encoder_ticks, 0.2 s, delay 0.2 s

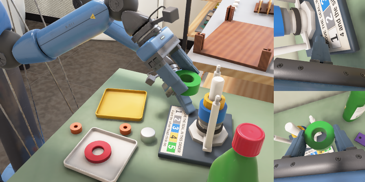R joints -12 7 112 -19 -74 -156, 607 -174 1086, 73 -17 -67, -24 -97 -1, 63. L joints -14 14 58 54 -30 24, 617 -16 876, 61 -57 -54, -39 37 -84, 0. Torso joints 806. Base. Camera 644 -693 1418, -23 78 -58, 96 28 -1
1910,2126,3319,1829,1203,272,63,1883,2210,2708,2662,1707,2316,0,806,0,0,2048

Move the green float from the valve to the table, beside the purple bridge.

1933,2043,3265,1716,1263,443,58,1881,2222,2677,2659,1713,2312,0,805,0,0,2048
